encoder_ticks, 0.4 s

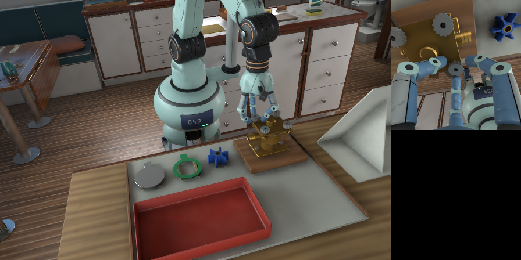R joints -14 10 109 -2 52 148, 409 102 135, -1 1 -100, -68 -73 0, 35, tips 0 -25 146, 22 13 147, -22 13 146. Torso joints 248. Base. Camera 1074 -208 593, -81 15 -56, 24 97 -8
1892,2166,3292,2023,2636,3730,35,0,-25,146,22,13,147,-22,13,146,248,0,0,2048

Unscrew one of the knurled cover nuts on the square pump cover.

1892,2167,3292,2023,2636,3707,5,0,-15,145,11,6,144,-13,7,144,248,0,0,2048
